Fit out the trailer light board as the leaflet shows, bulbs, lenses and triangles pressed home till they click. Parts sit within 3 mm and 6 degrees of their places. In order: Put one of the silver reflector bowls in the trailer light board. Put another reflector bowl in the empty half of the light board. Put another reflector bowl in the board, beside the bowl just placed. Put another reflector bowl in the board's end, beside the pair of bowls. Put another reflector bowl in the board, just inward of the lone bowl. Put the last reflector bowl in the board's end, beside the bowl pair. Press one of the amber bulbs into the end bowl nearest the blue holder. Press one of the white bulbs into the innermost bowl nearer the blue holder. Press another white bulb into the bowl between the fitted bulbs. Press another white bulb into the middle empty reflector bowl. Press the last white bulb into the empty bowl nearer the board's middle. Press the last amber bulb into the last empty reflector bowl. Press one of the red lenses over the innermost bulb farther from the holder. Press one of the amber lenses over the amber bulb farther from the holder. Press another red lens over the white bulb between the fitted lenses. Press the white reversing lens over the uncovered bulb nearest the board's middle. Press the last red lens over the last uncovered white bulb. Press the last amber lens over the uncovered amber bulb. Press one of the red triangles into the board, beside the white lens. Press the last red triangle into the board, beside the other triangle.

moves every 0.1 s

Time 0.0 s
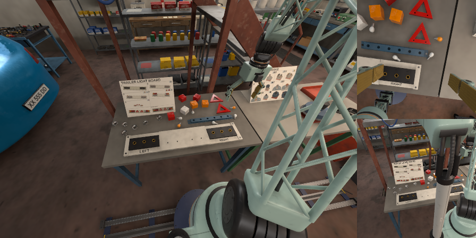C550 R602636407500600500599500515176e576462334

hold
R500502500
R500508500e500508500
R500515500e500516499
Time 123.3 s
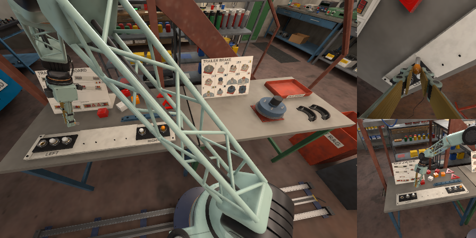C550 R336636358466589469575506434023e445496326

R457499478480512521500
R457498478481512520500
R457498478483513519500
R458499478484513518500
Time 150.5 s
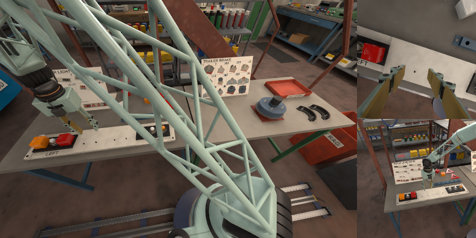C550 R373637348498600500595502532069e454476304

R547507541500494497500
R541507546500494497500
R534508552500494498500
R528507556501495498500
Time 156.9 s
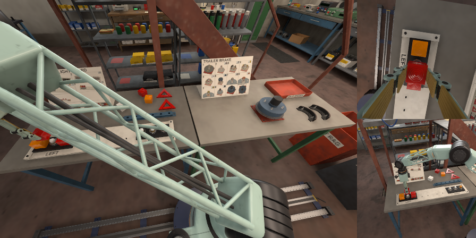C550 R311635338501600500485500599054e417513300

R496545500
R500530501
R501514501
R500505501
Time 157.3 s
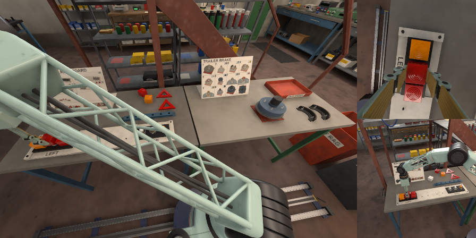C550 R310646338498600500486500599054e415517301

hold
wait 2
R500501500
R501502500500500499500
R501503500
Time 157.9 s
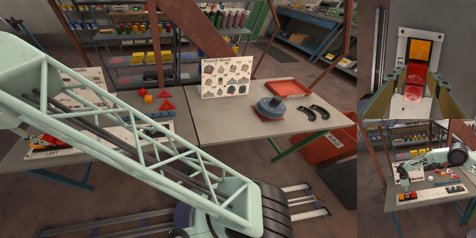C550 R310647338498600500486500599054e415518301

R501505501
R500506500
R500506500
R500505500
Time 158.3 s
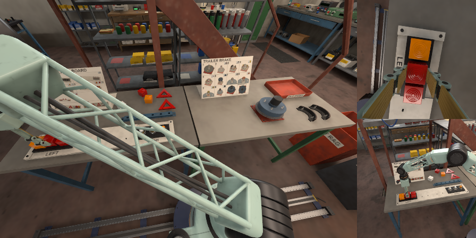C550 R311649338499600500486500599054e414519301

R500505500
R500506500
R500506500
R500506500
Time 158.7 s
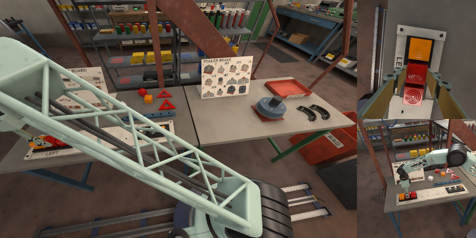C550 R311651338499600500486500599054e413520301

R500508500
R500511500
R500513500
R500515500
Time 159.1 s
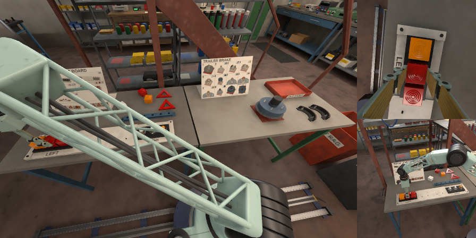C550 R310651338499600500486500599054e413520301

R499500500
hold
hold
hold
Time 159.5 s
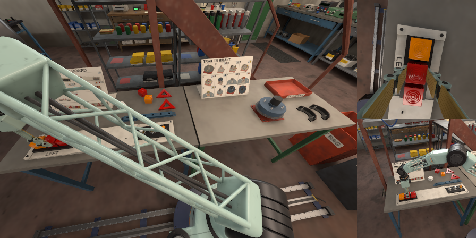C550 R311651338499600500486500599054e414519301

hold
hold
R500499500
R500498500
hold
hold
R499498500500500500511
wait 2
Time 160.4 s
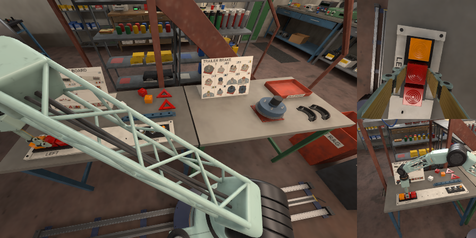C550 R311650338499600500486500599065e414519301

hold
hold
hold
R501496500
R501488500
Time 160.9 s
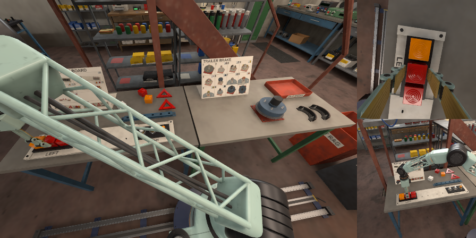C550 R311649338499600500486500599066e414519301

R502474502
R504459505500501499500
R514458515500505499500
R528474529499509499500
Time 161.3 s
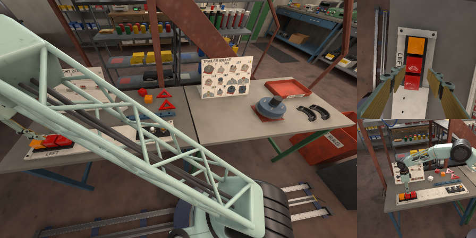C550 R315634343499600501490499600066e419512301

R539493540499512500503
R543504544499514500500
R543507544500514499500
R542510545500514498500
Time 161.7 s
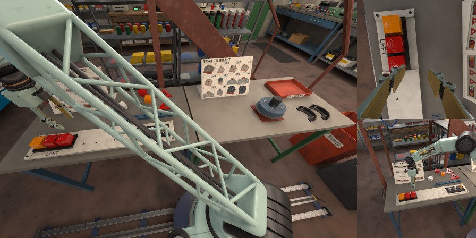C550 R333635361498600500511500599069e429503311

R542510544500513499500
R543510544500513499500
R543509545501514499500
R543509545501514498500
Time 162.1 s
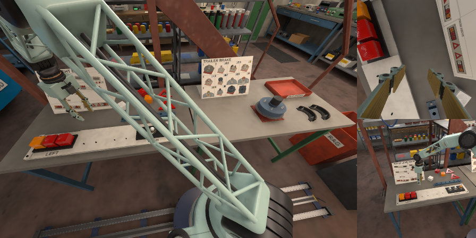C550 R352640381499600500531501595069e439500322

R543509544500513498500
R543510544500513499500
R542510544501514499500
R542509544501514499500
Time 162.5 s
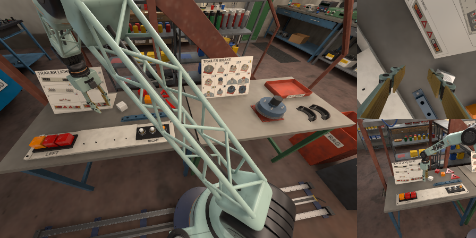C550 R368643398499600499547501588069e448499334

R541510543501513499500
R539509541501512499500
R532506533501510499500
R521504523501507499500
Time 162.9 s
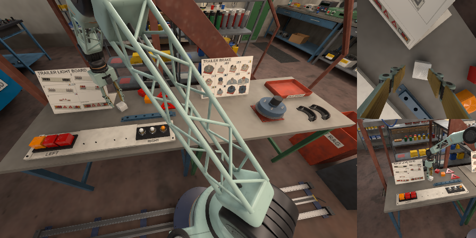C550 R385647416499600499564502577069e456500344

R511503512
R504501504501501499500
hold
hold
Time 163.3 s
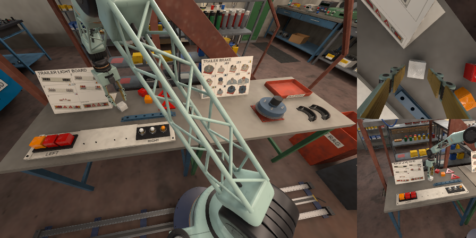C550 R387648418500600499565501576069e457501346

R499500500501500499500
hold
hold
R500509499
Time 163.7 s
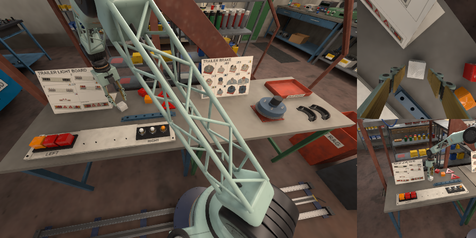C550 R387648418500600500565500576069e457501346

R500518499
R500523500
R501520499
R500513500
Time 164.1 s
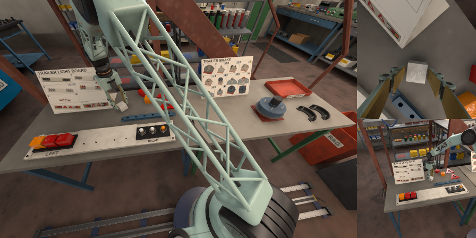C550 R387657417501600500565500576069e455505348

R500506500501500501477
hold
R501501499500500500500
R500501500
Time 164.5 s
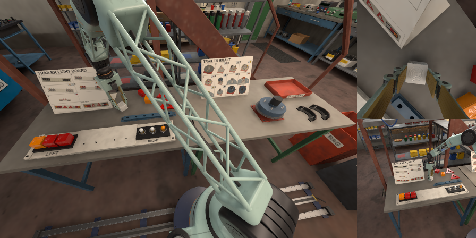C550 R387658417500600500565500576055e455505348

hold
hold
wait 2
R502495497500501500500
R506487493500503500500
